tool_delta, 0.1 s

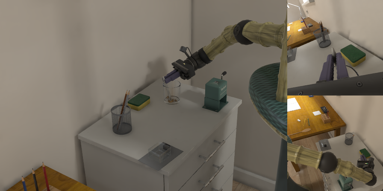R 62 864 1700, -83 27 -48, -50 1 86, 8. Camera 986, -2 48 88, 100 5 0

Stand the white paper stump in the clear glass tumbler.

R496500502500499500499
